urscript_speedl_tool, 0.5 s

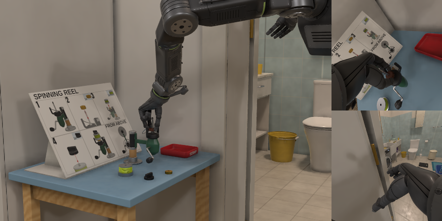R 399 -22 1769, -71 66 27, 33 -2 94, 81, tips 13 -10 103, 18 89 104, 3 90 105, -11 90 102, -24 88 86. L -47 301 1539, 0 100 0, 68 0 -73, 17, tips 13 -24 104, 20 -54 105, 5 -54 105, -8 -33 49, -18 -33 44. Base. Camera 437, 0 16 99, 100 0 0

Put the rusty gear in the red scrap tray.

speedl(in_tool([0.000, 0.000, 0.000, 0.00, 0.00, 0.00]), a=5) # right
rq_move(0) # right
set_thumb([0.000, 0.000, 0.000]) # right
set_index([0.000, 0.000, 0.000]) # right
set_middle([0.000, 0.000, 0.000]) # right
set_ring([0.000, 0.000, 0.000]) # right
set_little([0.000, 0.000, 0.000]) # right
speedl(in_tool([0.003, 0.001, -0.082, 0.03, -0.01, 0.00]), a=5) # left
rq_move(249) # left
set_thumb([0.000, 0.000, 0.000]) # left
set_index([0.000, 0.000, 0.000]) # left
set_middle([0.000, 0.000, 0.000]) # left
set_ring([0.000, -0.002, -0.002]) # left
set_little([0.000, -0.002, -0.002]) # left
set_base([0.000, 0.000, 0.000])
